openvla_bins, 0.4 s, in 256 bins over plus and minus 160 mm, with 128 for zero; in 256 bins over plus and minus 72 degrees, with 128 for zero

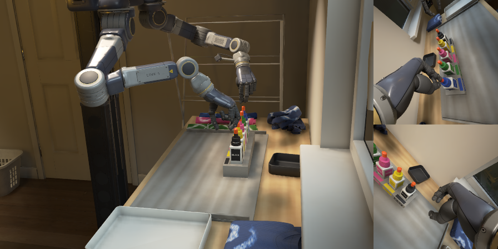R 124 4 1385, 5 95 32, 100 -6 2, 30, tips 15 24 124, 23 69 125, 7 70 125, -10 40 66, -21 39 60. L 237 -104 1750, 5 95 32, -11 -31 94, 0, tips 14 -39 124, 24 -51 126, 6 -53 123, -10 -41 60, -22 -39 55. Base. Camera 674, -5 -95 -32

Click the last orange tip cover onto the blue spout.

127 127 128 128 128 128 79 128 128 128 128 128 128 128 128 128 128 128 128 128 128 128 101 84 168 126 85 113 154 128 148 128 127 109 128 128 108 129 128 128 131 128 128 131 128 128 128
